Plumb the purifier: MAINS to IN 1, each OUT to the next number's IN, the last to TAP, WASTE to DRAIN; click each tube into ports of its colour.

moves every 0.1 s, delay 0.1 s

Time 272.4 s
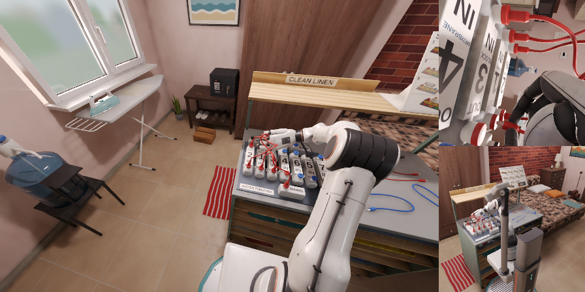C544 R564649412454553572414496449000t524552654i526580656m509564589r486560580l469559572e577562306 E514543

R504503495t504520490i504479488
Ri504480488
R504503496t504519490i504480489
hold
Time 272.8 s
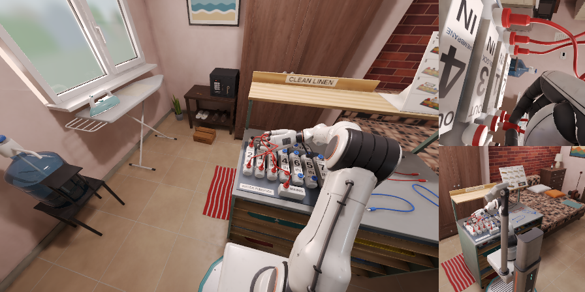C544 R564649412454553572414496449000t523552654i526580657m509564589r486561579l469559572e577561306 E514543

Rt504519491
hold
hold
R503503497t504517492i504482490
hold
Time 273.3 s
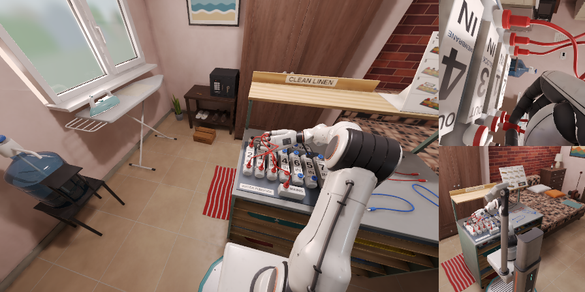C544 R564649411454553572414496449000t523552654i526580657m509564589r486561579l469559572e577561306 E514543

R502504499t504516492i504483491
R501505500
R501506499
Rt505514493
